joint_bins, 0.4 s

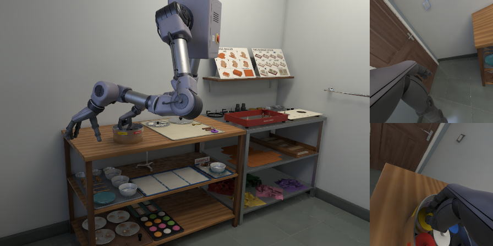R joints 5 6 76 23 -42 -23, 507 -284 77, 7 5 -100, 97 23 7, 4, tips 15 37 123, 21 55 125, 5 58 125, -12 43 56, -28 40 51. L joints -26 25 126 13 -62 16, 353 346 232, 0 0 -100, -100 0 0, 96, tips 15 12 123, 26 -105 124, 5 -106 125, -16 -106 122, -40 -102 103. Torso joints 695. Base. Camera -342 1361 593, 26 -93 -24, -96 -28 3

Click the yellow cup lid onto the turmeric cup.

130 127 121 129 133 125 11 126 108 136 129 139 132 128 139 133 128 128 128 128 128 128 128 128 128 128 128 128 255 128 128 128 128 128 128 128 128 128 128 128 128 128 128 128 128 128 128 128
